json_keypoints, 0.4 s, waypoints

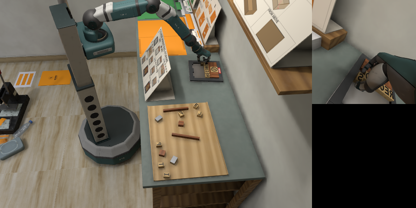R 729 -209 42, 6 9 -99, 89 -46 1, 21, tips 15 22 124, 15 72 126, 6 44 71. Base. Camera -146 -1258 1172, 27 57 -77, 90 -43 0
{"arm": {"points": [721.9, -220.3, 160.9, 710.6, -200.1, 41.4, 746.9, -218.7, 41.8], "thumb": [15.2, 22.0, 124.3], "index": [15.3, 71.9, 125.7], "middle": [6.4, 43.7, 71.3]}, "base": [0.0, 0.0, 0.000]}

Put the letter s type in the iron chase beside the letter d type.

{"arm": {"points": [701.2, -210.2, 170.8, 683.3, -187.1, 52.6, 720.0, -205.9, 50.6], "thumb": [15.3, 21.8, 124.4], "index": [15.2, 71.1, 125.7], "middle": [6.4, 43.3, 73.1]}, "base": [0.2, 0.0, 0.001]}
